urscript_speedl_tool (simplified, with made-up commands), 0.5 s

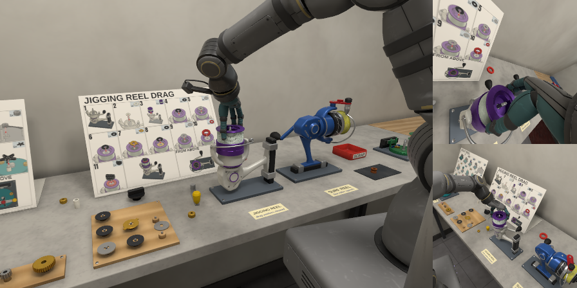R 36 204 690, 1 100 1, 46 -1 89, 66, tips 12 0 105, 20 79 106, 5 78 105. Base. Camera 390, 0 33 95, 100 1 0

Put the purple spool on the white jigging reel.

speedl(in_tool([0.000, 0.000, 0.000, 0.00, 0.00, 0.00]), a=5)
rq_move(0)
set_thumb([0.001, -0.038, -0.004])
set_index([0.001, 0.029, -0.003])
set_middle([0.000, 0.030, 0.000])
set_base([0.000, 0.000, 0.000])
